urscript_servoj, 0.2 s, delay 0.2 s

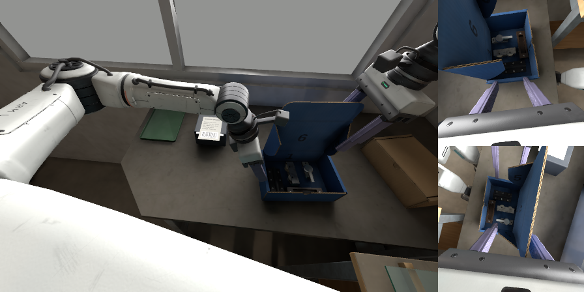R joints 95 43 -88 86 102 -89 -65, 515 -195 936, -2 19 -98, 95 31 4, 74. L joints 80 27 -91 108 76 -65 10, 424 -24 830, 11 -38 -92, -95 -31 1, 70. Torso joints 310. Base. Head 17 53. Camera 140 22 1271, 58 18 -80, 30 -96 0
servoj([1.6603, 0.7422, -1.5302, 1.4977, 1.7833, -1.5560, -1.1261]) # right
rq_move(109) # right
servoj([1.3961, 0.4781, -1.5902, 1.8900, 1.3323, -1.1259, 0.1742]) # left
rq_move(115) # left
set_torso([0.310])
set_base([0.000, 0.000, 0.0000])
set_head([0.2996, 0.9213])

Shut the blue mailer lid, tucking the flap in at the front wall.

servoj([1.8511, 0.6432, -1.5083, 1.4274, 1.8126, -1.7528, -1.0766]) # right
rq_move(117) # right
servoj([1.3917, 0.4660, -1.6044, 1.8818, 1.3144, -1.1322, 0.1872]) # left
set_base([0.000, 0.000, -0.0002])
